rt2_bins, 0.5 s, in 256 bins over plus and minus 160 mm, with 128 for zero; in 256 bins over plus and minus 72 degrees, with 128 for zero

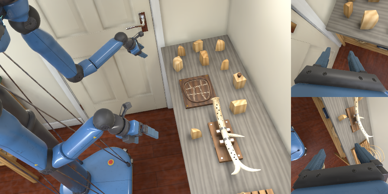R 481 -135 283, 51 10 -86, 86 -15 49, 94. L 460 555 144, 42 37 -83, 26 -92 -29, 57. Base. Camera 613 -617 1130, -11 63 -77, 99 -3 -17

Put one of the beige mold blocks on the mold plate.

0 128 128 128 128 128 128 0 128 128 128 128 128 128 100 143 134 124
